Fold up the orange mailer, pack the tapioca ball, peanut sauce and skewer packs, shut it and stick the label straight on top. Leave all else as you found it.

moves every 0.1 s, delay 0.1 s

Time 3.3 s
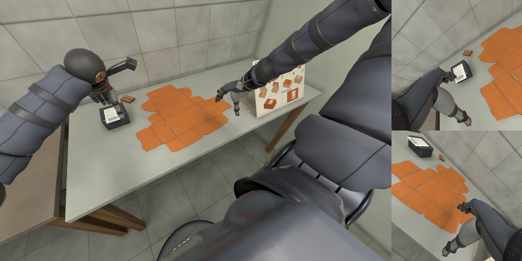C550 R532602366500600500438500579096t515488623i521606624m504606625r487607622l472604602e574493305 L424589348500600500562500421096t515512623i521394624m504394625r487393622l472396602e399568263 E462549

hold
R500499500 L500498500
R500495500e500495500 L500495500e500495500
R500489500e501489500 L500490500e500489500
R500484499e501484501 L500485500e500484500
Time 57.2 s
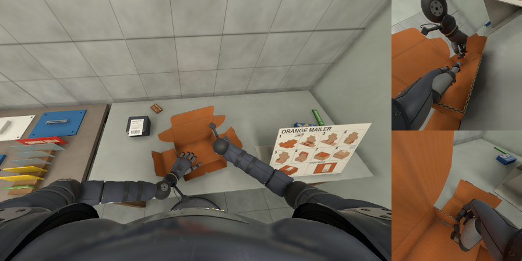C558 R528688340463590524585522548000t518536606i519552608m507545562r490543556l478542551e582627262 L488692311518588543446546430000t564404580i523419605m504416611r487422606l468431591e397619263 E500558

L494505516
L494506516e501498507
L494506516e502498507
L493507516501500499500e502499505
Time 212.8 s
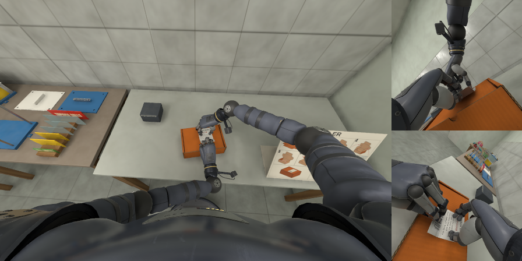C558 R511672348500600500400500504033t515523624i524570626m506570626r490540566l479539559e587599296 L514669333489553584506585447000t516461624i524449625m506450625r490457556l478458551e449634256 E500558

R501513499 L501497500t500502500i501498500m500498500
R502514499i500501500 L501496501t500502499i501496500m500496500e498499506
R502515499t499502500 L501496502t500501499i501495500m500495500e496499509
Rm501502500 L500496503t499504499i500491500m500490500r500502503l501502502e497499507
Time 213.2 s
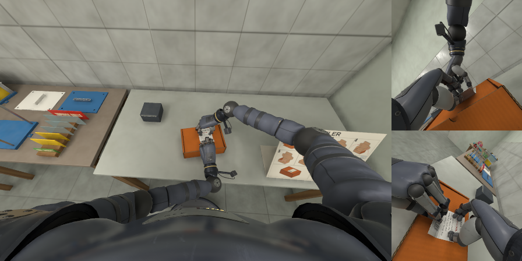C558 R511673349499600501400499504033t516522624i524570625m506569625r490540566l479539559e587600297 L514669334489553584506585447005t516467625i524447625m506447625r490457556l478458551e449634259 E500558

Rt498503500 L501497502t499504499r500501503l500501503e498500504
Lt499503499r500502506l501502506
Rm500502501 Lt499501500i500498501r500501504
Rt499504500i500499500m500500501 Lr500500502l500500503
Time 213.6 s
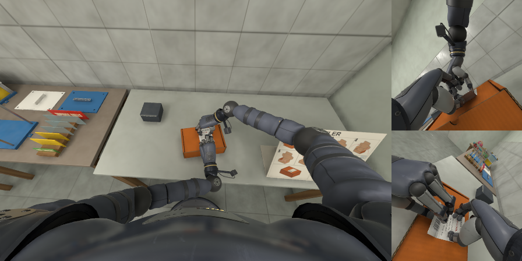C558 R511673349500600501400500504033t516522624i524570625m507570625r490540566l479539559e587600297 L514668335490553584506585447020t515474624i524439625m506438625r490459561l479460556e448633260 E500558

Rt500508499i500497500m500497500r500500498l500500498 Lr500500502l500500502
Rt500510498i499496499m500496499r500500497 L500497501r500500502l500500502
Rl500500497 L500494500t499498499
Rt500509499r500500497 L501492498t499496499r500500502
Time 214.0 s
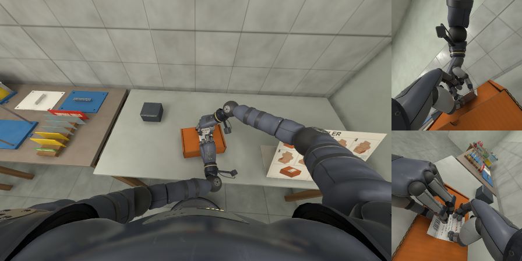C558 R511673349500600501400500504031t516522624i524569625m507567624r490540564l479539558e587600297 L514667335490553584506585447023t515476625i524438626m506438625r490459564l478461559e448633260 E500558

Rt499508499i500498500m499500500r500500497l501500498 L501490495t499494499
Ri500498500r500500497l501501498 L501489493t499491498
Rr500500497l500501498 L502488490t499488497r500501501
Rt498506499l500500498 L504487486t499486497
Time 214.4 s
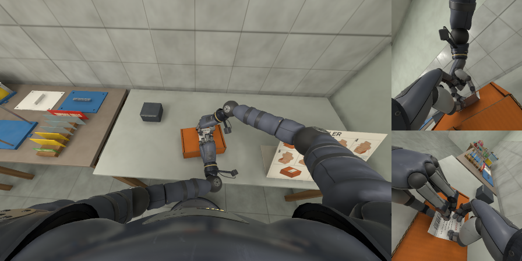C558 R511673348500600500400500504028t519524624i524567624m506566624r490540561l479540555e587600296 L513664333489553584506585447027t515480626i524438626m506438625r490459565l478461559e446634259 E500558

Rt497504500i500501501m500501501r500501498l500500498 L506487485t499484496
Rt496501500m501502501l500501499 L504492490t500491499
Rt497499501i500503501r499502500l500500501 Lt501499501
Rt497498501m500503501r499501502l500500502 Lt501502502
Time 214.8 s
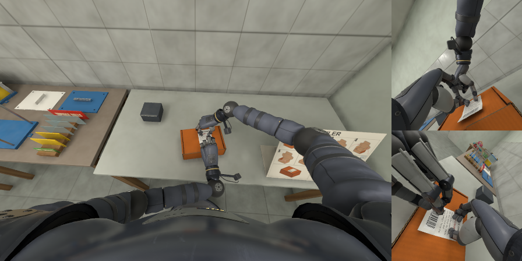C558 R511673349499600501400499504023t518528623i523566624m506566624r491541558l479541553e587600297 L515660328490553584506585447013t514466623i524438626m506438625r490460566l478461559e445634258 E500558

Rt497497501m500503501r500500503l500499502 Lt501502501
Ri500503501r500499503l500499502
Rt497496501l501499502
Rr500500502l501500502 L500502504
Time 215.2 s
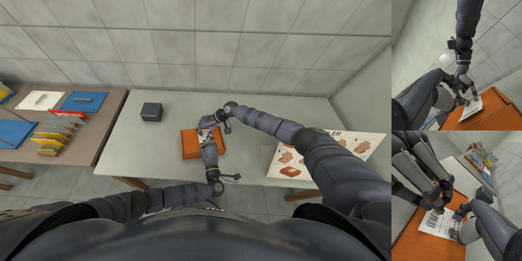C558 R511673349499600501400499504023t518529623i523566624m506567624r490541562l478540556e587600297 L515660329490553584506585447016t515469624i524438626m506438625r490460566l478461559e445634258 E500558

Ri500504501r500500502 L500502506
Rl500500502
hold
Rm500503501r500500501
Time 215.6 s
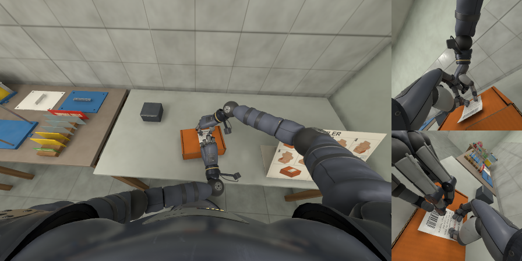C558 R511673349499600501400499504023t518529623i523566624m506567624r490541564l479539558e587600297 L515660329490553584506585447016t515469624i524438626m506438625r490460566l478461559e445634258 E500558

hold
R502513500t497495501 L499501501t500503500i500497500m500497501
R502508500 L497500491t500507500i500493500m500493501
R502501500 L493498481t500502500i500497500m500497500
R501496496 L481494480497501500500t500509500i500491500m500491500
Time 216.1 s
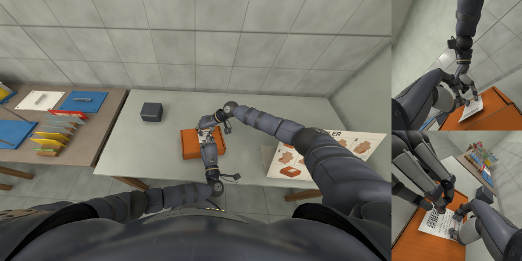C558 R511672348500600500400500504025t517528623i523567624m506568624r490541564l479539558e587600296 L514660326490553584506585447024t515473625i524434626m506434626r490460566l478461559e443635255 E500558

R499492490 L467491484495501500500
R500494483r500500502l500500501 L457490490493502499500t500507500i499493500e450495494
R501500479 L453491495492502499500e447491497
R501503486 L469494499495501500500i500499500
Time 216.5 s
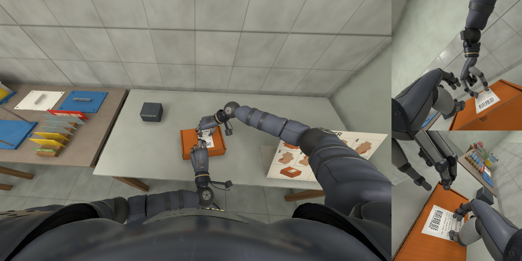C558 R512670342500600500400500504031t515524624i523570625m506570625r490541565l478539559e592599293 L499656319492561579505579440039t515480625i524426626m506426626r490460566l478461559e422633251 E500558

L490499501
hold
hold
hold
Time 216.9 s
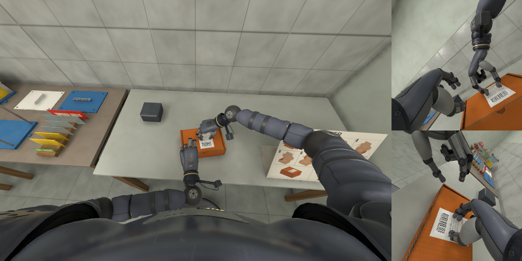C558 R512671340500600500400500504031t515524624i523570625m506570625r490541566l478539559e593599293 L493655319492563577504578437040t515481625i524426626m506426626r490460566l478461559e419633250 E500558

hold
R499506498 L479496498497501500500
R500511497 L459491496493502499500
R499509498 L452490496492502499500
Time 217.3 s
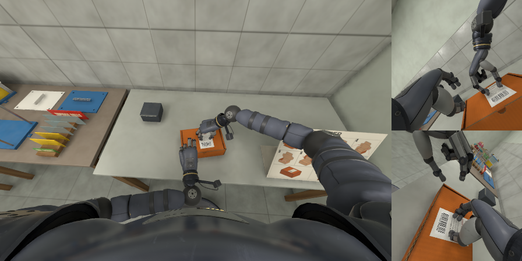C558 R511673340500600500400500504031t515524624i523570625m506569625r490541566l478539559e592600292 L487654318493565575504576435040t515481625i524426626m506426626r490460566l478461559e409630249 E500558

R499505498m500501501 L454492498492502499500e452476497
R500499497m500502501 L461494500493502500500e459476500
R502494494t501501501 L471494501495502500500
R503494485 L484497500497501500500
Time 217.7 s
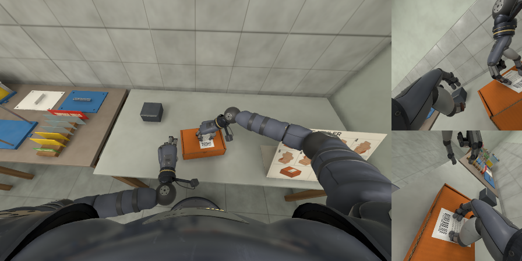C558 R512672339500600500400500504032t514523624i523570625m506570625r490541566l478539559e594599292 L469651317496574568502568426040t515481625i524426626m506426626r490460566l478461559e392619248 E500558

R504498476t501500500
R503506480
R501511492
R500510499 L500500501
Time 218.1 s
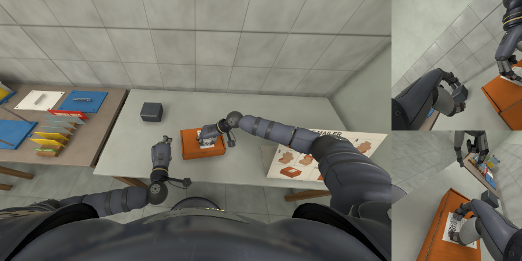C558 R513672331500600500400500504032t515523624i523570625m506571625r490541566l478539559e597600289 L467650317497575566502566425040t515481625i524426626m506426626r490460566l478461559e390619248 E500558

R501504501499501499500
R501493500499504499500t499501500
R503480501500506500500t499495500i500506500m500506500
R512469506500509500500t500491500i500509500m500509500
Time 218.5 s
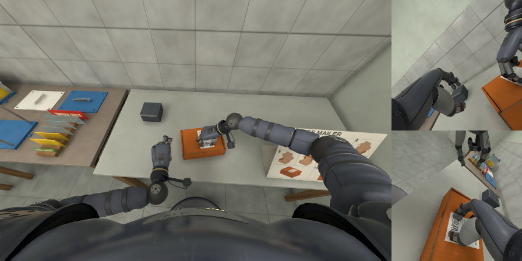C558 R513670331500600500400500508033t515523624i523570625m506571625r490541566l478539559e600598288 L467650317497575566502566425040t515481625i524426626m506426626r490460566l478461559e391619247 E500558

R523467510500512500500e523479495
R530472513500514500500
R534479515500516500500
R533484515500517500500
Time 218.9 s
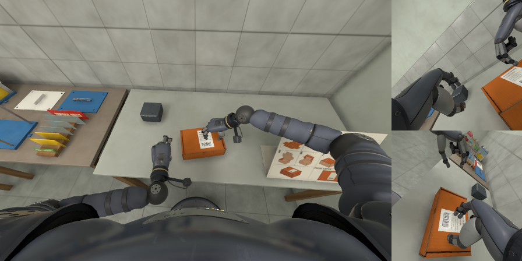C558 R523658336500600500404500526050t515515624i523579625m506579625r490541566l478539559e610590284 L467650317497575566502566425040t515481625i524426626m506426626r490460566l478461559e390619248 E500558

R531485513500517500500
R528487512500516500500
R524488511500514500500
R514493506500508500500
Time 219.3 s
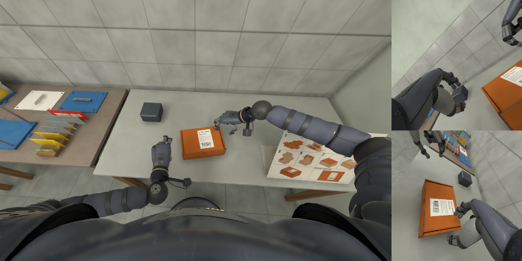C558 R537651342500600500413500550050t515514624i523579625m506579625r490541566l478539559e616586279 L467650317497575566502566425040t515481625i524426626m506426626r490460566l478461559e390619247 E500558

hold
hold
hold
hold
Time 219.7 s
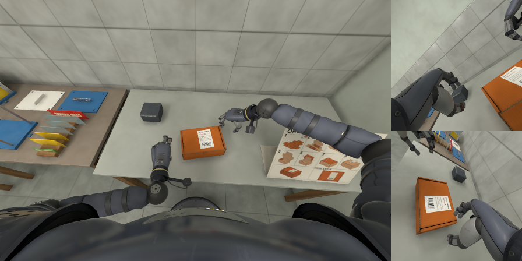C558 R539650342500600500416500554050t515514624i523579625m506579625r490541566l478539559e617586278 L467650317497575566502566425040t515481625i524426626m506426626r490460566l478461559e390619247 E500558

hold
R500501500 L500500498
R500501500 L500499497
hold
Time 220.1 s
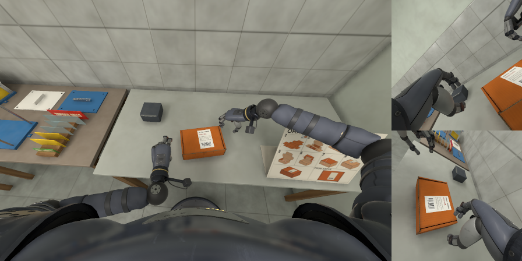C558 R539650342500600500415500553050t515514624i523579625m506579625r490541566l478539559e617586278 L467650316497575566502566425040t515481625i524426626m506426626r490460566l478461559e390619247 E500558

L500500500
hold
hold
hold
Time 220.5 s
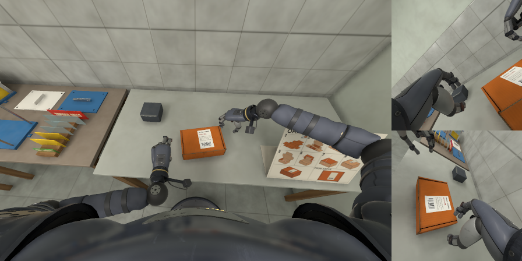C558 R539650342500600500415500553050t515514624i523579625m506579625r490541566l478539559e617586278 L467650316497575566502566425040t515481625i524426626m506426626r490460566l478461559e390619247 E500558

hold
hold
hold
hold
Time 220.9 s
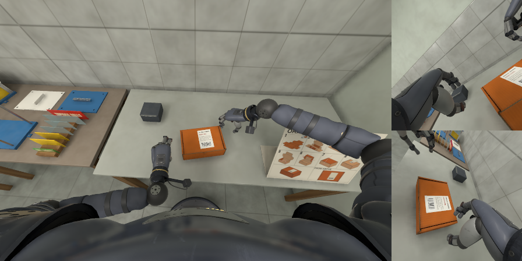C558 R539650342500600500415500553050t515514624i523579625m506579625r490541566l478539559e617586278 L467650316497575566502566425040t515481625i524426626m506426626r490460566l478461559e390619247 E500558

done
